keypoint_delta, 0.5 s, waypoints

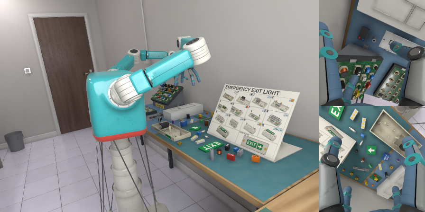R 137 180 1179, 0 100 0, -31 0 95, 126, tips 0 -73 123, 72 0 123, 0 72 123, -72 0 123. L 109 245 1683, 7 100 3, 9 2 -100, 85, tips 0 49 122, 90 0 114, 0 -49 123, -96 0 109. Base. Camera 486, -3 25 97, 99 11 0

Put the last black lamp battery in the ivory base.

L535560521500499496499499505t500499500i503500497m500500500r500500500 B499500500
